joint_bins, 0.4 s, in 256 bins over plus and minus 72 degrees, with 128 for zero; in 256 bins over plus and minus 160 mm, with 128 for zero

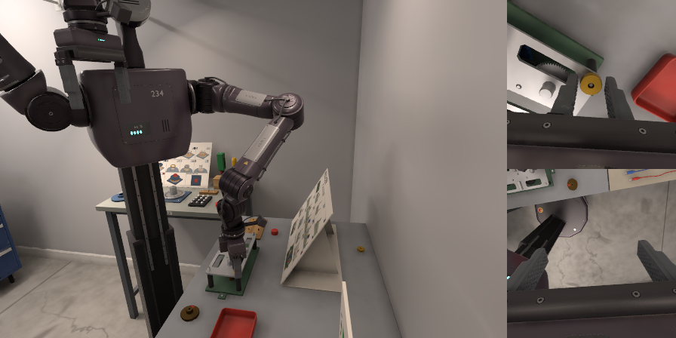R joints 170 31 -121 117 -81 65 125, 334 -137 605, 0 0 -100, 59 -81 0, 110. L joints 81 30 -124 106 -54 -18 -131, 351 125 85, 0 0 -100, 92 -40 0, 32. Torso joints 937. Base. Camera 962 -231 622, -78 56 -30, 59 80 -5

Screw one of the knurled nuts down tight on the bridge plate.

128 128 128 128 128 128 128 255 116 134 144 126 117 122 206 75 128 128 128 128
